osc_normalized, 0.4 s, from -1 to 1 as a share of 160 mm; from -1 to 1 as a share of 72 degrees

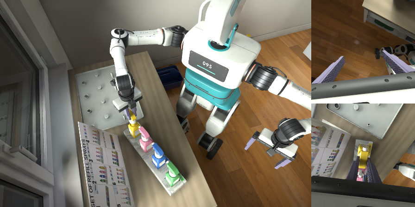R 498 -192 244, 0 1 -100, -97 23 0, 23. L 300 410 254, 0 0 -100, 0 -100 0, 128. Base. Camera 839 264 1168, -43 -36 -83, -63 78 -2

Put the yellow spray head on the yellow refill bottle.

[0.000, 0.001, -0.035, 0.000, 0.000, 0.000, 1.00, 0.000, 0.000, 0.000, 0.000, 0.000, 0.000, -1.00, 0.000, 0.000, 0.000]
